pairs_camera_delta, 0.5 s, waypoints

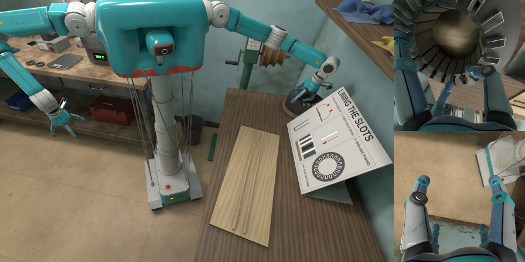R -640 -19 961, -8 51 86, 66 67 -34, 126, tips 0 -73 123, 72 0 123, 0 72 123, -72 0 123. L 579 -188 1067, -20 54 81, 58 74 -35, 33, tips 0 23 123, 96 0 108, 0 -23 123, -96 0 108. Base. Camera 1605, 3 -71 -71

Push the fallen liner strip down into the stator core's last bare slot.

R: position x=+0 y=+0 z=+0 thumb thumb_x=+0 thumb_y=+0 thumb_z=+0 index index_x=+0 index_y=+0 index_z=+0 middle middle_x=+0 middle_y=+0 middle_z=+0 ring ring_x=+0 ring_y=+0 ring_z=+0 | L: position x=-8 y=+2 z=-2 grip=+1 thumb thumb_x=+0 thumb_y=+1 thumb_z=+0 index index_x=+0 index_y=+0 index_z=+0 middle middle_x=+0 middle_y=+1 middle_z=+0 ring ring_x=+1 ring_y=+0 ring_z=+0 | base forward=+0 left=+0 turn_left=+0.0
